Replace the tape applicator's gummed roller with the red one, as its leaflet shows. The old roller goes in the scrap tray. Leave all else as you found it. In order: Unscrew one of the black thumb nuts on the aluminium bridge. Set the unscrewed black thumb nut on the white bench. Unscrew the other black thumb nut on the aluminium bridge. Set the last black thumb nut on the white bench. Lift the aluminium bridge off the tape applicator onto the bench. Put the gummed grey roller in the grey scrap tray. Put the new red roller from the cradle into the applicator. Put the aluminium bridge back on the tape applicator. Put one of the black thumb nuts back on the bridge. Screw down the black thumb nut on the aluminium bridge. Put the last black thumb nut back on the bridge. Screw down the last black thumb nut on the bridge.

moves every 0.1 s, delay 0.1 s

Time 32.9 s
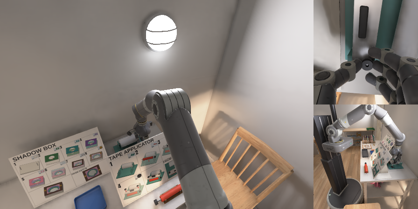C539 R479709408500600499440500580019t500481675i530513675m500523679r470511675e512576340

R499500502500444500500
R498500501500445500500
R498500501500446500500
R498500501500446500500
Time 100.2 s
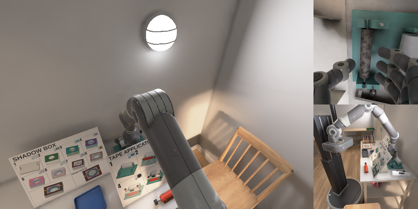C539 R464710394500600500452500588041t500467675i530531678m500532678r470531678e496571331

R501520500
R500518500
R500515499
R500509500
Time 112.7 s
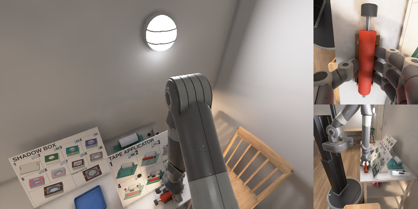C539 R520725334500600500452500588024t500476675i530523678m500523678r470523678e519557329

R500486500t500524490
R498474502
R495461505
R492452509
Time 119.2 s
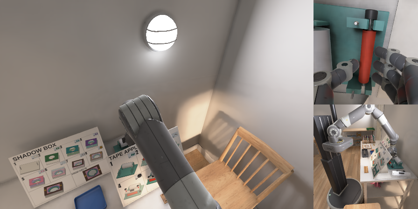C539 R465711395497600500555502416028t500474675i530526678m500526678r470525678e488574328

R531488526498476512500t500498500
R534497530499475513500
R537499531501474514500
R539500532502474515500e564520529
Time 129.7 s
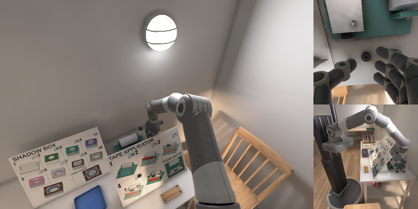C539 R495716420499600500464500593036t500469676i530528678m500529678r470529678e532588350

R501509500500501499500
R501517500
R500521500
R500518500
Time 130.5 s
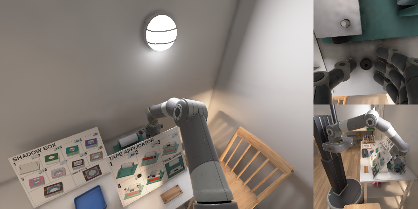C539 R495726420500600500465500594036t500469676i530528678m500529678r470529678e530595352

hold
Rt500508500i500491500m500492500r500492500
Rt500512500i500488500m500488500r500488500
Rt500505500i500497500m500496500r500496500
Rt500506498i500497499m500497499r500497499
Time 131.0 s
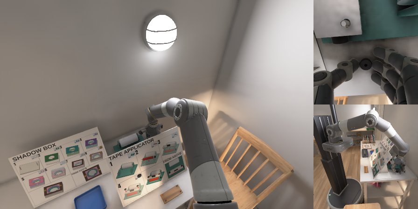C539 R495726420500600500465500594022t500476676i530521678m500522678r470521678e530595352

Rt500510496i500496498m500495498r500497498
Rt500513495i500493498m500492498r500494498
R500495500i500494498m500491497
R500486500500499500500i500496499m500490497r500496499
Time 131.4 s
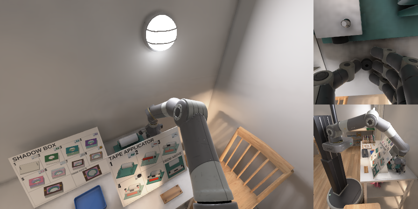C539 R495726420500600500465500594020t500480674i530516677m500523678r470517676e530595352

R497472498500488500500t500509497i500497499m500487496r500497499
R492458495500471500500m500486496
R487451492499458500500
R484453490499452500500r500499500
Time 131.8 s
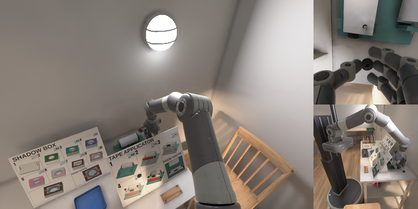C539 R493712419500600501439500579019t500481674i530513675m500524679r470514675e532587349

R479460487499449500500
R472470483499446500500e502486494
R465481480499446500500e498494497
R461491477499446500500
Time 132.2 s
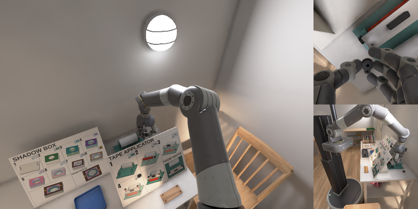C539 R482696412500600500401500511019t500482674i530513675m500524679r470514675e534577345

R458497475500445500500
R457499474500445500500m500485495
R458500475500447500500
R461501476500451500500
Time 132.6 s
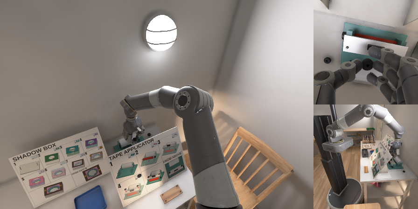C539 R464695402500600500426500433019t500481674i530513675m500524679r470514675e529577345

R466501478500456500500
R471500482500462500500e489507502
R476500486500469500500
R481503489499474501500
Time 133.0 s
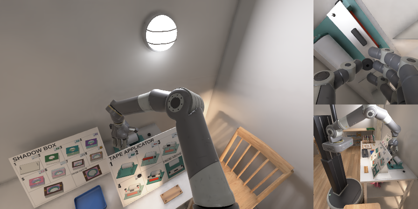C539 R448695392501600500486500401019t500481674i530513675m500524679r470514675e521580345

R486505491499479501500
R492507495500485500500
R496507497501490500500
R498505499500494500500
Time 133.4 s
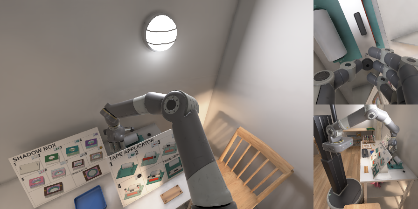C539 R444698389501600500512500401019t500481674i530513675m500524679r470514675e519583346

R499503500
R500501500500499501500
Rt500507498m500484494
hold
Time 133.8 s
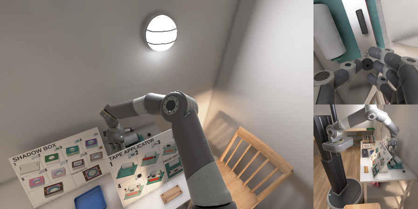C539 R443699389500600500515500401019t500481674i530513675m500524679r470514675e519583346

hold
R500507500
R501514501
R501517501
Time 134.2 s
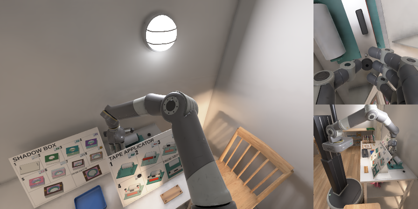C539 R443701390500600500515500401019t500480675i530513675m500523678r470514675e519584346

R500515501
R500512500
R500509500
R501507500
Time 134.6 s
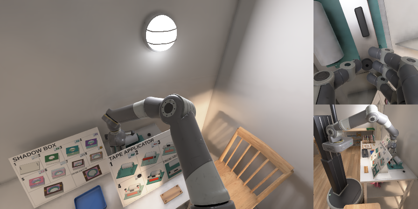C539 R443707390500600500515500401019t500480675i530513675m500523678r470514675e518588347

R501506500
hold
Rt500510497i500499500m500486496r500499500
R500502500500500499500
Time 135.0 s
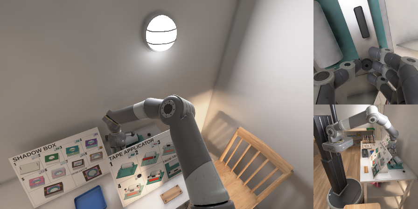C539 R443709390500600500515500401019t500480675i530513675m500522678r470514675e517589348

hold
hold
R501502499500524500500e486487491
R501502498500547500500e468476481
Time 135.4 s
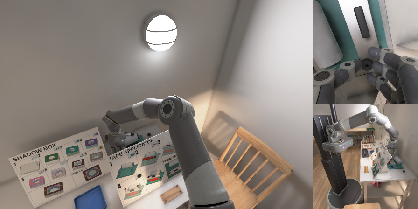C539 R443709390500600500510500400019t500480675i530512675m500523678r470513675e517589348

R500502498500554500500e463475476
R500501499500554500500
R500501499500553500500
R500501499500553500500
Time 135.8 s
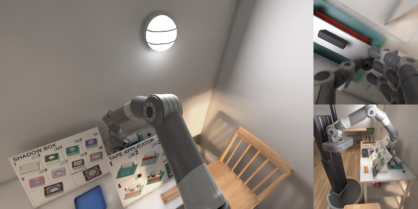C539 R444708390500600500434500425019t500480676i530512675m500522678r470513675e504580340

R500501499500554499500
R499501499500555499500
R499501499500555500500
R499501499500555500500
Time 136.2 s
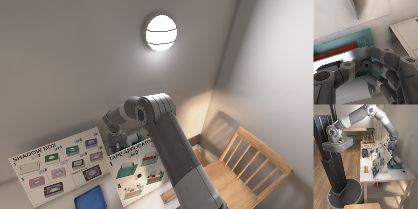C539 R444708390500600500400500497019t500480676i530512675m500522678r470513675e499577336

R499501499500556500500
R499501499500556500500
R499501500500556500500
R499501500500557500500e479499485
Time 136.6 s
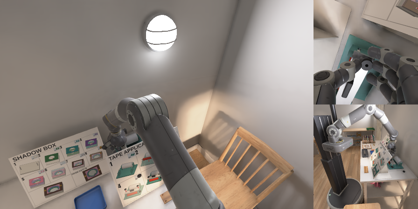C539 R444708389499600500432500574019t500480676i530512675m500522678r470513675e492576332

R499501500500557499500
R499501500500558499500
R500501500501559500500
R500501500501558500500
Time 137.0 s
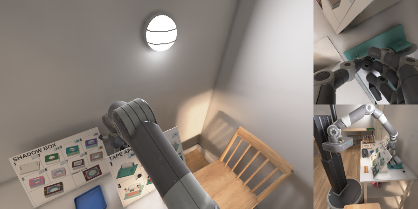C539 R443709389500600500514500599019t500480676i530512675m500522678r470513675e484576325

R500501501500558500500
R500501501500559500500
R501501501500559500500
R501501500500558500500
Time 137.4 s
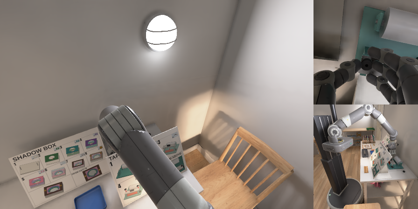C539 R443708389500600500591500541019t500479676i530512675m500522678r470513675e474578318

R501501500500558500500
R501501500500558500500
R501501500500558499500t500512496i500499500r500499500
R501501500500558499500
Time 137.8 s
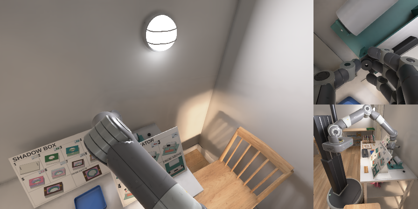C539 R443708389500600500594500466019t500479676i530512675m500522678r470513675e468581313

R501501500500551500500
R501501499500529500500
R501501499500509500500
hold
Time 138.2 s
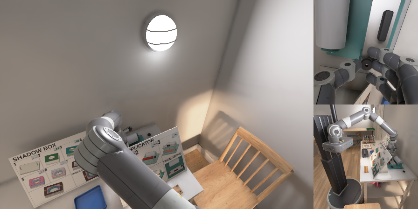C539 R443708390500600500559500419019t500480676i530511675m500522678r470512675e463586309

hold
R501500499t500508497m500491497
R501499499500496500500t500502499m500498499
R501498499500475500500t500499500i500501500m500501500r500501500
R501497499500453500500t500498500i500503500m500502500r500503500
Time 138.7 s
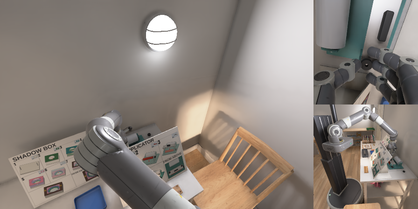C539 R443708390500600500565500424021t500479676i530511675m500523678r470512675e463585309

R500497499500444500500t500497500i500504500m500504500r500504500
R500497499500442500500t500495500i500508501m500506500r500508501
R500498499500442500500t500494499i500510502m500504500r500510502
R500499499499442500500t500496500i500510502m500501500r500509502
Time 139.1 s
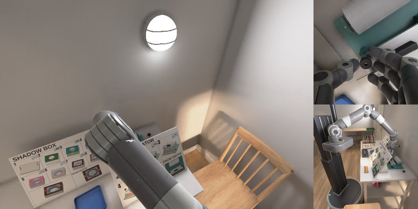C539 R443707389500600501599500511031t500473676i530518676m500528678r470519676e471578315

R500499499499443500500i500507502m500498500r500507502
R500499500500443500500i500504501m500498500
R501500500500442500500i500503501
R501500500499442500500
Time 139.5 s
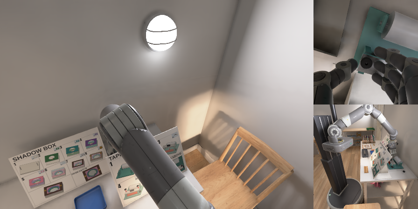C539 R443707389500600501563499578032t500471676i530525678m500527678r470525678e477576320

R501500500499443500500r500501500
R500499500500443501500
R500499500500443501500
R501500500499443500500
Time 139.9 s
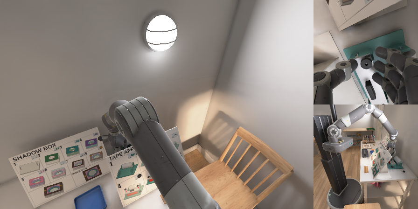C539 R443707389500600501468499595032t500471676i530526678m500526678r470526678e487574327

R501501500499444500500
R501500501500445500500
R501499500500445500500
R500500500500445500500
